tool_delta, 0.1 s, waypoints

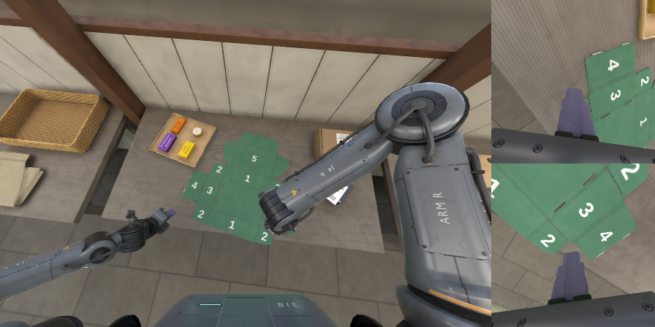R 115 674 17, 10 99 -2, 74 -6 67, 0. L -324 747 59, 15 89 43, 62 -42 66, 0. Base. Head 0 69. Camera 839, 0 93 36, 100 0 0

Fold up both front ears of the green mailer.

R487496518499500517500 L494502518505499517500 E500499
